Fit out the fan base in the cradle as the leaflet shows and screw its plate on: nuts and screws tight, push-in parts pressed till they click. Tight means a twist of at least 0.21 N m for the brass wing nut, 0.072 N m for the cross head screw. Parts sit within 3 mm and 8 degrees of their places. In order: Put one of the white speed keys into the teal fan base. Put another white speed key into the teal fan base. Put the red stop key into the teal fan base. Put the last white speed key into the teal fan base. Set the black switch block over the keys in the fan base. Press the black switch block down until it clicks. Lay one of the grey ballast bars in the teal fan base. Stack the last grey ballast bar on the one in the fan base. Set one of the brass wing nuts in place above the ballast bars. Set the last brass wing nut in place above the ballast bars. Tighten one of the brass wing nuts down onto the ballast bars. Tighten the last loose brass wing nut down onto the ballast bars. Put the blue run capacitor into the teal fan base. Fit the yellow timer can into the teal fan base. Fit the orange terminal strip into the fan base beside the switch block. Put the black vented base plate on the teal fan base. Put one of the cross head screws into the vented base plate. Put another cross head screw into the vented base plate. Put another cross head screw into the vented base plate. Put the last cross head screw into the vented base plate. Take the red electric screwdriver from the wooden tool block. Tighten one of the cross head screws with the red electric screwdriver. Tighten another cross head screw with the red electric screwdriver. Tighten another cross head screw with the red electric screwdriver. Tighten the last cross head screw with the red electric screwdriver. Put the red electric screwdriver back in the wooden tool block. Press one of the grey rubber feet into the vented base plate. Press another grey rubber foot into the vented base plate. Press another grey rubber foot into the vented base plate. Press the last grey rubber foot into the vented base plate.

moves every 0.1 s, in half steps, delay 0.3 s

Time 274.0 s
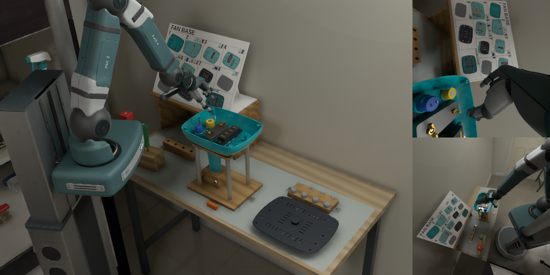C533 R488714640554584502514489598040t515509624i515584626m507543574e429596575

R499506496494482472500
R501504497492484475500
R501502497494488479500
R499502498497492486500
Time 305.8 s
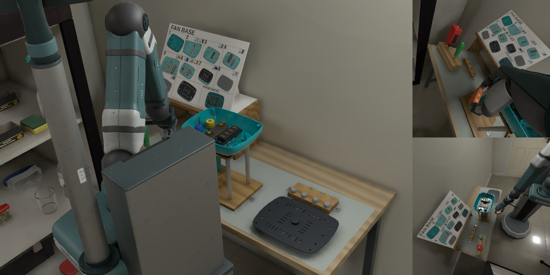C533 R454730603499600501519499598024t515519624i515572625m507544563e446600537

R603458505501530504500
R609468509501528502500
R612476512501528502500
R613490514501528504500
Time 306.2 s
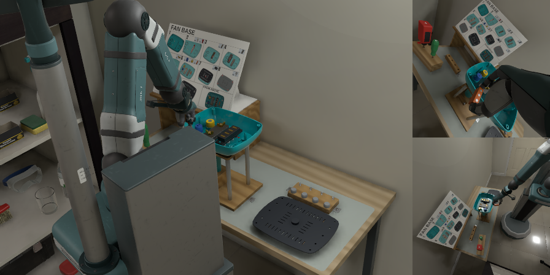C533 R471717602496600502538500592024t515519624i515572625m507544563e448594524

R612504516503526503500
R611520519503522501500
R603536517502518499500
R576560513502512499500
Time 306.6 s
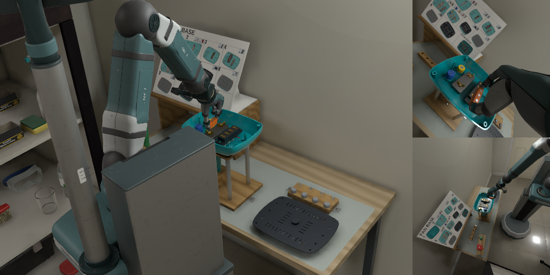C533 R493713605493600504556500583024t515519624i515572625m507544563e454595524

R546578508502508499500
R525576503
R511564500
R503538497
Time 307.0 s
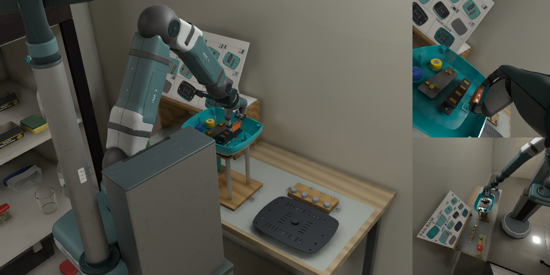C533 R510723609493600506565500576024t515519624i515572625m507544563e465602533

hold
hold
hold
hold
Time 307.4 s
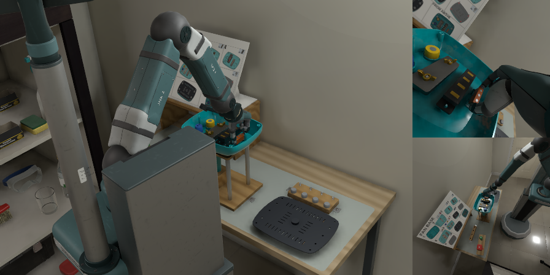C533 R512733609494600506566500575024t515519624i515572625m507544563e471609540

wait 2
R498504501494498502500
R496506501490498506500
R497508503
R499508503
